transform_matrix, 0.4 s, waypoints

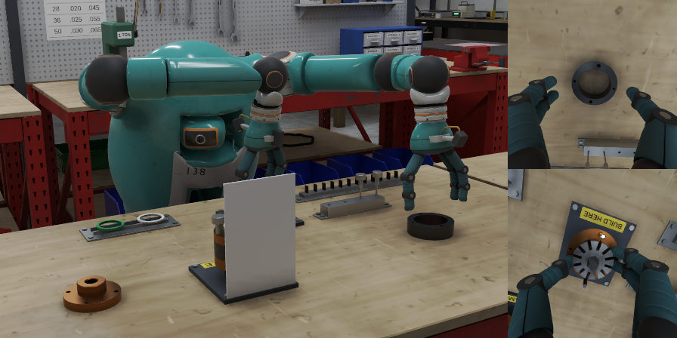R 445 -28 930, -13 -5 -99, -37 93 0, 50, tips 0 -34 145, 12 34 147, -12 34 146. L 677 230 931, 13 0 -99, -1 -100 0, 102, tips 0 60 146, 12 -59 147, -12 -59 147. Base. Camera 1627 -632 1320, -86 43 -26, 45 89 -2
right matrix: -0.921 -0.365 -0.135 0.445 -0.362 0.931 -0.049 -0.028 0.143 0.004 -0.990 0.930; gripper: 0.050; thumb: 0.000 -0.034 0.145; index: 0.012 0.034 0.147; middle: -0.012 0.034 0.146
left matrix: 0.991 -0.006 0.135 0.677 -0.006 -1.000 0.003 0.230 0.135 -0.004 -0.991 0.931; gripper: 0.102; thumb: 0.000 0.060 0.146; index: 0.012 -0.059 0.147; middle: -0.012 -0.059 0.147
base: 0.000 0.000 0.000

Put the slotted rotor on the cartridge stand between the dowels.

right gripper: 0.056; thumb: 0.000 -0.037 0.145; index: 0.012 0.037 0.147; middle: -0.012 0.037 0.147
left matrix: 0.991 -0.006 0.135 0.673 -0.006 -1.000 0.003 0.225 0.135 -0.004 -0.991 0.895; gripper: 0.095; thumb: 0.000 0.054 0.146; index: 0.012 -0.055 0.147; middle: -0.012 -0.055 0.147
